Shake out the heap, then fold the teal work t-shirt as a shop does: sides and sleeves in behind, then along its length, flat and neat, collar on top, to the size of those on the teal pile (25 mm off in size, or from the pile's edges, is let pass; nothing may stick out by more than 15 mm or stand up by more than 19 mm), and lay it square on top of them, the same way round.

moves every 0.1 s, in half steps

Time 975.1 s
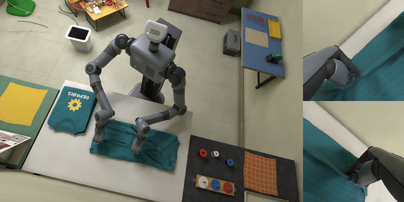C567 R453822300497599488483488402000t515540624i524551625m506550626r487548621e431770416 L512823286496599488530512595000t514462624i524450625m506449625r487452621e597799359

R504506519 L504508519
R503506512 L503506512
L501502506
hold
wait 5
R501500502t508540477i498477488 L501502502t509458477i498525487m500513493r500499500
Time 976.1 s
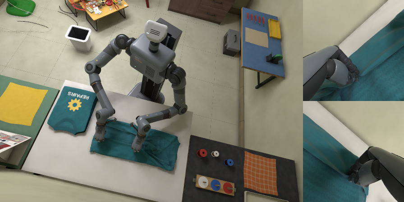C567 R453823303497599488483488402000t515540624i524551625m506550626r487548621e431771418 L512824288496599488530512595000t514462624i524450625m506449625r487452621e598800361

R502500503t505526487i499488494m500495495r499507501 L501504502502502499500t506472487i499512494m500504496r499493501
R501502506t503499497i501508499m500511498r499516501 L502504503t504498497i501492500m500488500r499484501
R500504504t502481500i502521501m500524501r498523500 L502502503t503516500i502478500m500483500r498481500
R500504504t502478501i502519500m500520500 L500504504t503520500i502478499m500484499r498482499
R500504504i501515500r499509499 L500504504t501518501i502483500m500488500
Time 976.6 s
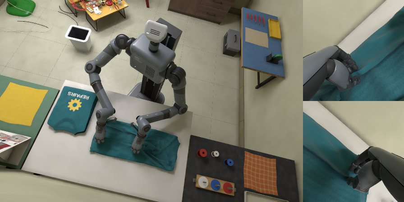C567 R453824304497599488483488402026t517526623i525568625m506570626r485570622e430771419 L513825289496599489531512594024t517473623i525432625m506433624r486432621e599800362

R500502504t500493500i501505499r500504499 L502502503t500507500i501494500
R502502503t500499500 L500500504i500499500r500498500
R502500503 L500500504i500501500
R502500503 L500500504
R500500504 L502500503
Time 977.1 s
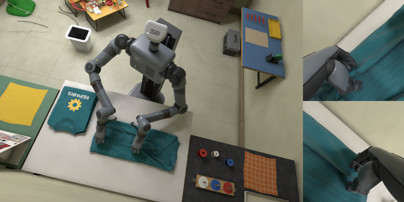C567 R454824305497599488483488402037t517520623i526573624m506574625r485573621e430772420 L513825290496599489531511594037t517480623i526426625m506427625r485427621e599800363

R500500504 L502500503
hold
hold
hold
R501486502 L499484503
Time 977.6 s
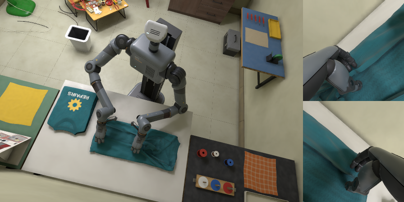C567 R454824305497599488483488402037t517520623i526573624m506574625r485573621e430772421 L513825291496599489531511594037t517480623i526427625m506427625r485427621e599800363

R500470504 L499468505
R503462512502500499500 L502460511502500499500
R507464521505500497500 L503460521503500498500e502494487
R514468533508498498500e480476509 L506464534507500496500
R519472545511498498500 L510472545510500497500
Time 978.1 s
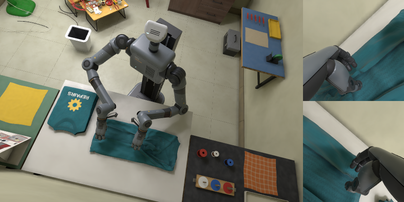C567 R456815311499600492483492402037t517520623i526573624m506574625r485573621e426768423 L514815297498600493531508595037t517480623i526427625m506427625r485427621e599799361

R522482550512500497500 L512482549512498497500
R523494552514500496500 L512494549513498495500
R523502549515500498500 L510502545513500495500
R521506545513500499500 L508508542511500496500
R519510537511500498500 L507510533510500497500
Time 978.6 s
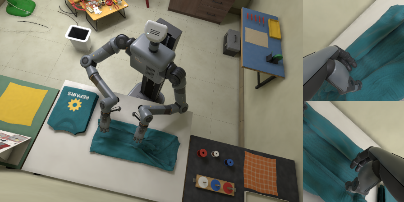C567 R462814325501600504483504402037t517520623i526573624m506574625r485573621e423766427 L517815310502600504530496595037t517480623i526427625m506427625r485427621e600801364

R512508525508500498500 L504508523508500498500
R505506513 L502504511
hold
R500500500
L500500500
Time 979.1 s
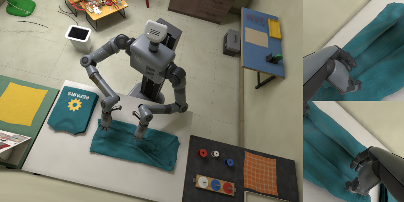C567 R463815327502600507483507402037t517520623i526573624m506574625r485573621e422767429 L518815312502600506530493595037t517480623i526427625m506427625r485427621e600801365

hold
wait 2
R500504500 L500504500
R500510500 L502510499
R500512500 L502512499
R500510500 L500512500
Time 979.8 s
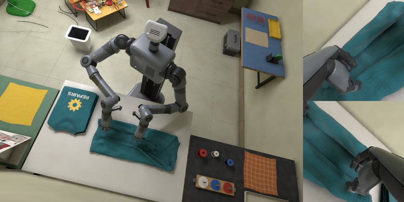C567 R463817327502600507483507402037t517520623i526573624m506574625r485573621e423767429 L518817312502600506530493595037t517480623i526427625m506427625r485427621e601801366

R501510502 L500512500500502500500
R501510502501500502500 L500512500
R500510500 L500510500
R502510499 L500510500
R502512499 L500510500
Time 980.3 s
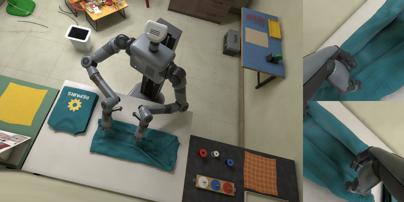C567 R464820327501600507483507402037t517520623i526573624m506574625r485573621e423768428 L518820312502600506531493595037t517480623i526427625m506427625r485427621e602801367

R500512500 L500512500
R500510500 L500512500
R501510502 L500512500
R501510502 L500510500
R500510500 L500510500
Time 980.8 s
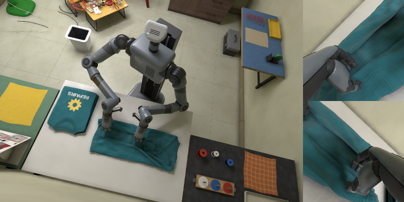C567 R464823328501600507483507402037t517520623i526573624m506574625r485573621e424770429 L518823312502600506531493595037t517480623i526427625m506427625r485427621e602802368

R500510500 L500510500
R500510500 L500512500
R500510500 L500510500
L500506500
R498502501
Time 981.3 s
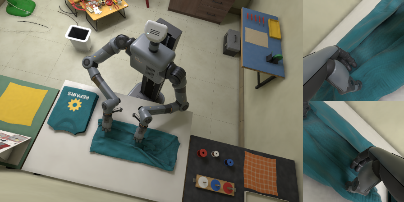C567 R464825328501600507483507402037t517520623i526573624m506574625r485573621e424771429 L518826311502600506531493595037t517480623i526427625m506427625r485427621e603802369

hold
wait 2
Rt500505500i500496500m500495500r500496500 L501500502t500495500i500505500m500505500r500505500
R501500502 L501500502503500501500
Rt500505500i500496500m500495500r500496500e496494500 L501500502i500505500m500505500r500505500
R500500504t500504500i500496500m500495500r500496500 L502500503t500496500i500505500m500505500r500505500
